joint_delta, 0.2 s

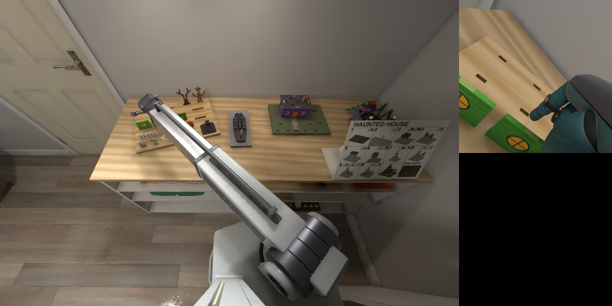R joints -43 86 299 -19 -53 33, 722 576 74, 0 0 -100, 96 30 0, 18, tips 21 23 122, 21 82 124, 6 29 74, -8 26 70, -17 29 63. Torso joints 613. Base. Head 0 57. Camera 24 173 799, 54 0 -84, 0 -100 0

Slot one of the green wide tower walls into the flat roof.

R500500500500500500483t499514500i502492500m500500500r500499498l501501501 B500500500
